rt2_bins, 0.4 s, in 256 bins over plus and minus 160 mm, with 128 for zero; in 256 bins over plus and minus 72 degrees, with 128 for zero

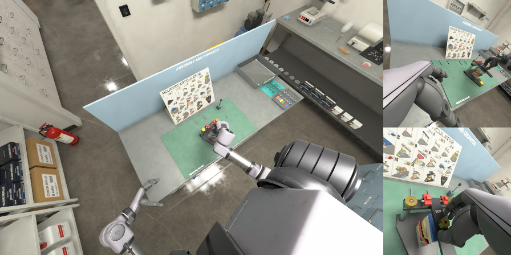R 292 -407 163, 1 -3 -100, 58 -81 3, 33, tips 15 23 124, 23 71 125, 5 71 126, -11 40 66, -27 38 59. L 297 93 244, -50 -67 -55, -86 47 21, 96, tips 15 12 123, 26 -105 124, 5 -106 125, -16 -106 122, -40 -102 103. Base. Head -48 66. Camera 200 -44 962, 27 -30 -91, -74 -67 0

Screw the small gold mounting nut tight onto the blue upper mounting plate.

0 127 127 129 128 128 212 167 128 128 128 128 128 128 128 128 128 128 128 128 128 128 128 128 128 128 128 128 128 0 128 128 128 128 128 128 128 128 128 128 128 128 128 128 128 128 128 128 128 128
